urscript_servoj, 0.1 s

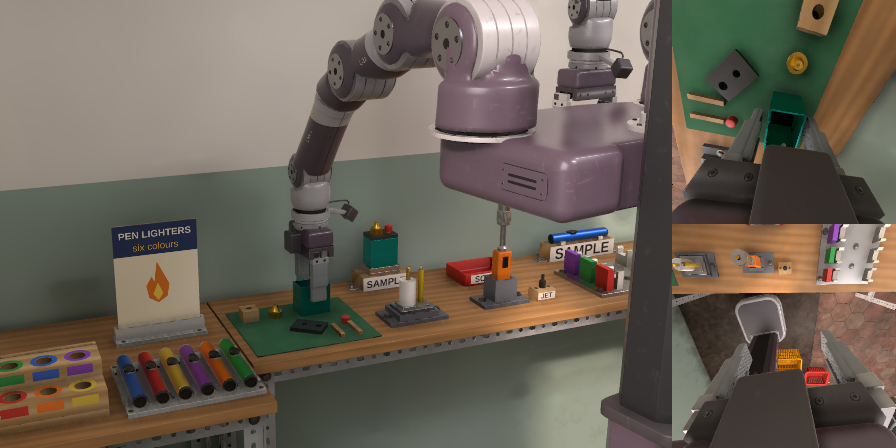R joints 15 8 23 134 0 15 -15, 294 -251 1126, 0 0 -100, 0 -100 0, 94. L joints -6 90 11 42 0 37 89, 560 137 846, 0 0 -100, 99 -12 0, 54. Torso joints 903. Base. Camera -730 900 1408, 81 -51 -28, -54 -84 0
servoj([0.2624, 0.1472, 0.3949, 2.3322, -0.0011, 0.2673, -0.2617]) # right
rq_move(0) # right
servoj([-0.1011, 1.5623, 0.1947, 0.7307, 0.0038, 0.6497, 1.5517]) # left
rq_move(107) # left
set_torso([0.903])
set_base([0.000, 0.000, 0.0000])

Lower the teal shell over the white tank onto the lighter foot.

servoj([-0.1025, 1.5624, 0.1945, 0.7308, 0.0035, 0.6507, 1.5534]) # left
rq_move(164) # left
